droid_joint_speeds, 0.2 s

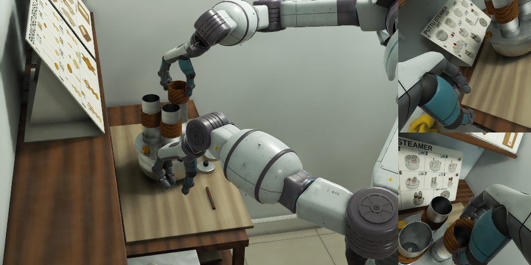R joints 85 31 -70 108 40 -109 93, 712 -74 308, 0 0 -100, 85 -53 0, 59, tips 21 17 153, 34 96 155, 9 97 155. L joints 54 63 -44 111 65 -61 11, 660 304 206, 0 0 -100, -87 49 0, 33, tips 22 -31 153, 34 -84 155, 9 -84 154. Torso joints 539. Base. Camera 452 1608 1174, 10 -85 -52, -99 -12 1

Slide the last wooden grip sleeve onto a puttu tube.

[-0.02, 0.04, -0.20, -0.02, -0.04, 0.18, 0.11, 0.62, 0.000, 0.000, 0.000, 0.000, 0.000, 0.000, 0.000, 0.000, 0.000, 0.01, 0.00, 0.00, 0.00, 0.00, 0.00, 0.00, 0.73, 0.000, 0.000, 0.000, 0.000, 0.000, 0.000, 0.000, 0.000, 0.000, -0.002, 0.000, 0.000, 0.00]
